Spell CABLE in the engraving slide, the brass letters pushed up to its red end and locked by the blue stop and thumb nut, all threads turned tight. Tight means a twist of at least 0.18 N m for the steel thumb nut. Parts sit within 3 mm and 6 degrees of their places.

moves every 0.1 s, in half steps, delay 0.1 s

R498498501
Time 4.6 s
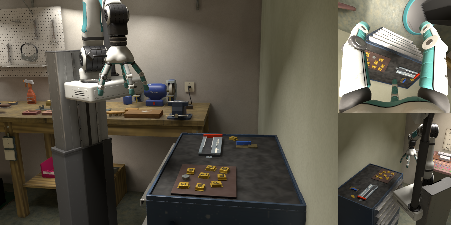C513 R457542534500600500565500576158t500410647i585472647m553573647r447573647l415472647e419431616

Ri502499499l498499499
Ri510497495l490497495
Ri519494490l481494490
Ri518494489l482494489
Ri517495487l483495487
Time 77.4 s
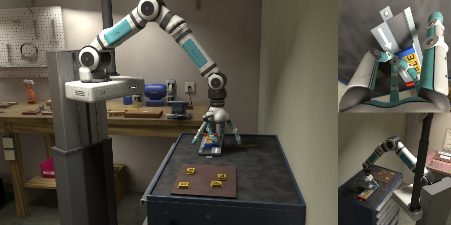C513 R549607580500600500503500600019t500483645i600467640m511514646r489514645l411471645e483469603

Rt500523485r514484487
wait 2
R496500499500526500500t500512493m493489493r506491494
R496500499500552500500t500499500m500499500r499499500
R498500501500556500500m500501500r499500500
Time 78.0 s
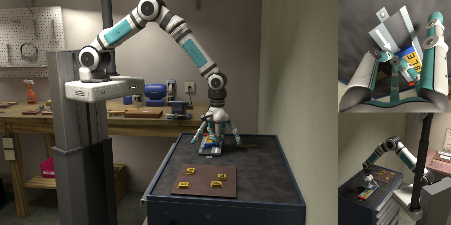C513 R549607580500600500521500598021t500482645i600467640m511515646r489516645l411471645e483469603

R498500501500548500500m500501500
R497496503500528500500t500500499r499500500
R498492507m500501500r499501500
R498494511t500496500i501500499m502504500r497504500l498499499
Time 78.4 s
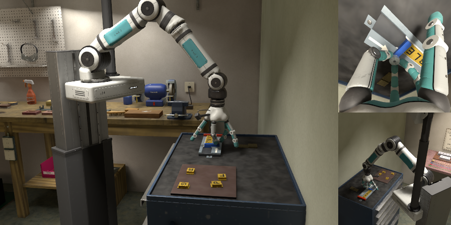C513 R549606580499600500543500590025t500479646i600467640m512516646r488516645l411471645e483469603

R493496515499500498500t500495500i507498495m503505500l488496493
R488496519t500496500i508498494r497504501l484495491
R487496524500500500500t500498500i508498493l485495490
R494498525i505498495l488496491
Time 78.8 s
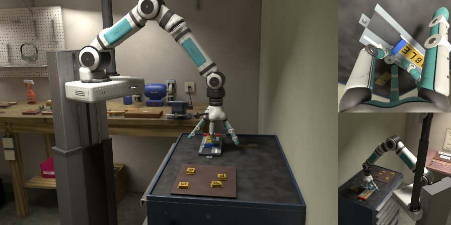C513 R547606584500600500543500590036t500472647i606466635m515520646r485520646l395466636e482467605

R501500527i506498494m501501501l496498496
R511498526l496499497
R520498521t500504499l496499496
R527498510l496499496
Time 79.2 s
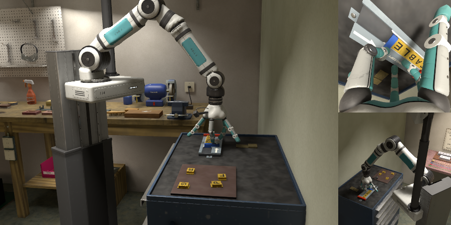C513 R548606589499600500543500590039t500470647i608465634m516521647r485521646l391465633e483467607

R534498499t500504499
R535496486t500503499
R523498475
R510498469t500497501
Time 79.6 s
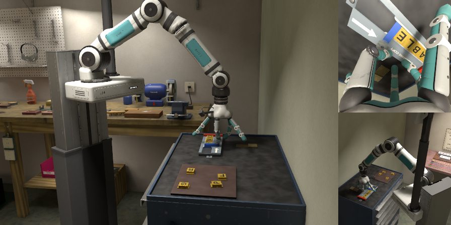C513 R555606588499600500543500590033t500478644i608465634m516521647r485521646l387464629e486471607

R500498468t500495502
R486498471t500494503
R474500475t500492503
R467500484t500492504
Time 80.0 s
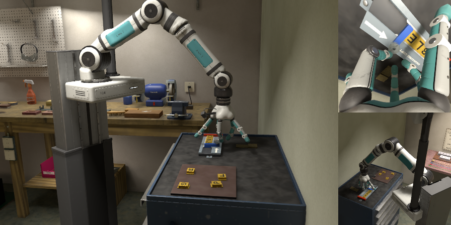C513 R555606583500600500543500590033t500478645i608465634m516521647r485521646l387464629e486472605

R460502495t500492503
R463500509
R472500516
R484498522t500502499
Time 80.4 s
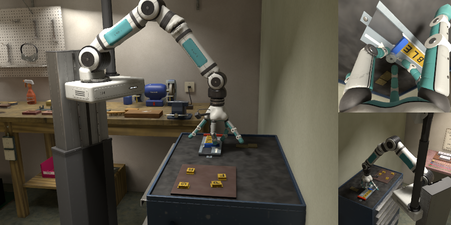C513 R548606583500600500543500590039t500469648i608465634m516521647r485521646l387464629e483468605

R494498525t500504499
R503498527
R513498525t500505498
R522498516t500506498
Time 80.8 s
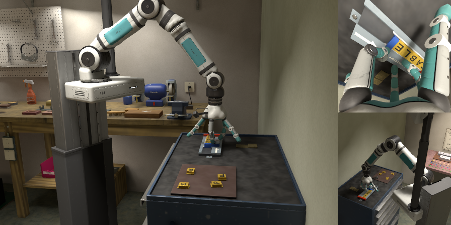C513 R548607589499600500543500590039t500470648i608465634m516521647r485521646l387464629e483468607

R530498507t500507498
R533496493
R531496481
R516498473t500498500
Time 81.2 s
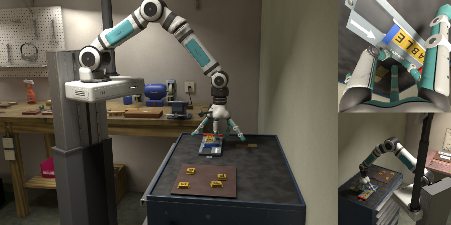C513 R554606589499600500543500590033t500479645i608465634m516521647r485521646l387464629e485470608

R507498470t500496501
R492498471t500494502
R482498472t500492503
R471500478t500491503
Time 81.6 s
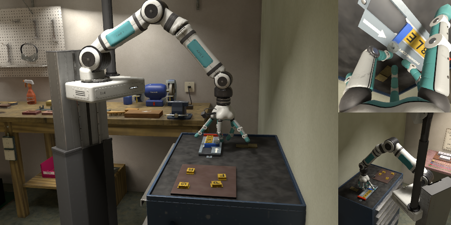C513 R555606583500600500543500590033t500479644i608465634m516521647r485521646l387464629e485472605

R464500487t500490504
R460502501
R466500512
R477498520t500501500
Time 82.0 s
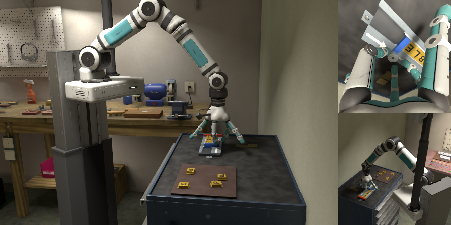C513 R549607582500600500543500590039t500470648i608465634m516521647r485521646l387464629e484469604

R488498525t500503499
R498498526t500504499
R505498526t500505498
R516498522
